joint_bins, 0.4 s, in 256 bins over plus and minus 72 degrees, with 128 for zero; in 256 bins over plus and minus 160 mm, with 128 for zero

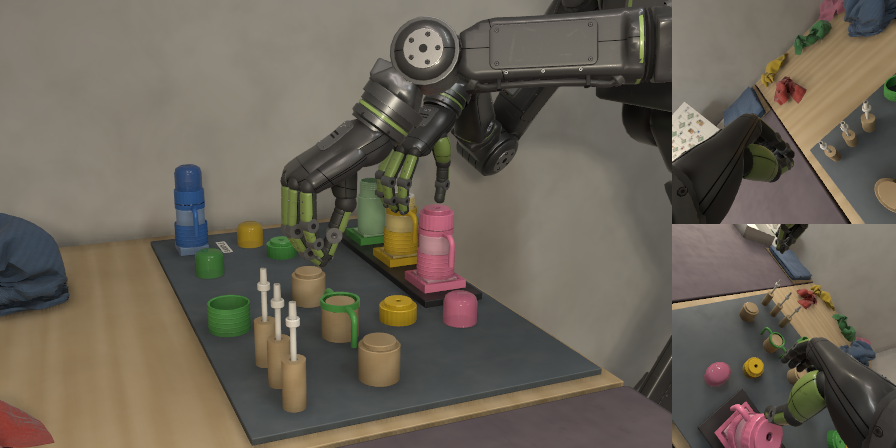R joints 23 23 -31 127 22 -96 23, 423 -104 175, 1 -2 -100, 93 36 0, 68, tips 15 5 124, 21 88 125, 4 88 125, -13 89 122, -27 91 109. L joints 83 30 -87 64 -113 53 -150, 680 178 215, 0 -1 -100, -98 17 0, 0, tips 15 -41 124, 22 -51 126, 4 -50 125, -12 -51 121, -28 -53 110. Torso joints 458. Base. Camera 939 912 470, -34 -90 -28, -94 35 -1

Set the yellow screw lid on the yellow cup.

140 132 123 99 168 152 76 183 128 128 128 128 128 128 128 128 128 128 128 128 128 128 128 128 128 128 128 128 128 128 1 128 128 128 128 128 128 128 128 128 128 128 128 128 128 128 128 128 128 128
